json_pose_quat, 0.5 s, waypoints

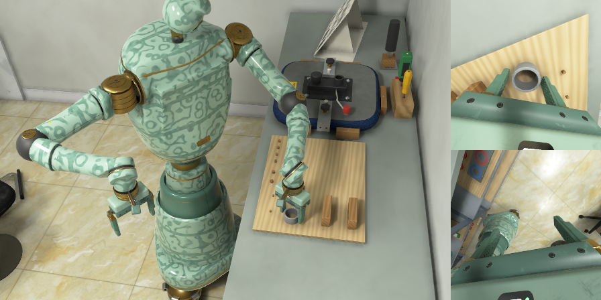R 359 -407 202, -1 0 -100, 0 -100 0, 110. L 546 66 35, 1 0 -100, -99 -12 -1, 66. Base. Camera 1371 -778 1367, -61 44 -66, 62 78 -6
{"right": {"position": [0.359, -0.407, 0.202], "rotation": [0.001, -1.000, -0.002, 0.004], "gripper": 0.110}, "left": {"position": [0.546, 0.066, 0.035], "rotation": [0.001, -0.747, 0.665, -0.002], "gripper": 0.066}, "base": [0.000, 0.000, 0.000]}

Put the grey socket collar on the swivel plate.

{"right": {"position": [0.358, -0.407, 0.202]}, "left": {"position": [0.546, 0.067, 0.042], "gripper": 0.047}}
